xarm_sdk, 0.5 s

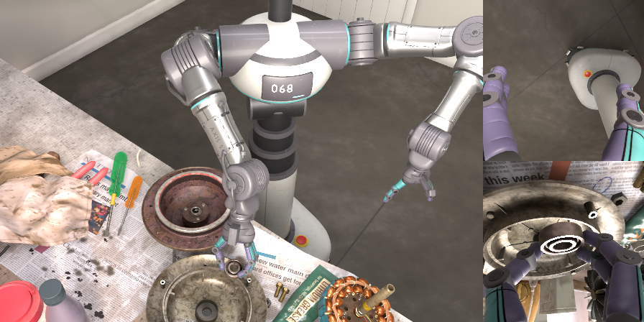R 483 -153 69, 43 -17 -89, 41 91 3, 28, tips 0 -22 96, 8 19 97, -8 15 97. L 292 257 -14, 0 0 -100, 0 -100 0, 83, tips 0 50 96, 8 -49 97, -8 -49 97. Camera 943 -192 825, -69 8 -72, 11 99 0
right.set_servo_cartesian([482.8, -153.1, 68.8, 178.3, 27.3, 155.1])
right.set_gripper_position(282)
right.move_thumb(0.0, -21.7, 96.0)
right.move_index(7.6, 19.5, 97.2)
right.move_middle(-7.6, 15.0, 96.6)
left.set_servo_cartesian([292.2, 257.1, -14.3, 180.0, 0.0, 0.0])
left.set_gripper_position(850)
left.move_thumb(0.0, 50.0, 96.0)
left.move_index(7.6, -49.4, 96.7)
left.move_middle(-7.6, -49.4, 96.7)

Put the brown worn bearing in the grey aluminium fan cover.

right.set_servo_cartesian([536.0, -203.3, 53.8, 181.2, 27.9, 165.3])
right.set_gripper_position(253)
right.move_thumb(0.0, -20.4, 95.8)
right.move_index(7.6, 15.5, 96.2)
right.move_middle(-7.6, 16.0, 96.5)
left.set_servo_cartesian([292.0, 257.1, -14.3, 180.0, 0.0, 0.0])
